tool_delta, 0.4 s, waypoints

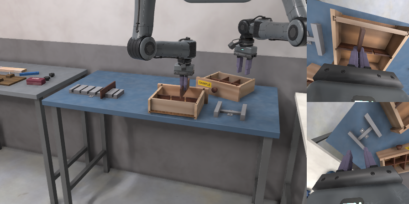R 429 417 1450, 0 100 1, -63 -1 78, 36. L 152 525 1523, 0 100 0, -95 0 32, 7. Base. Camera 654, 0 37 93, 100 1 0

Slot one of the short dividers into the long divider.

R500500500 L496500520500500500493
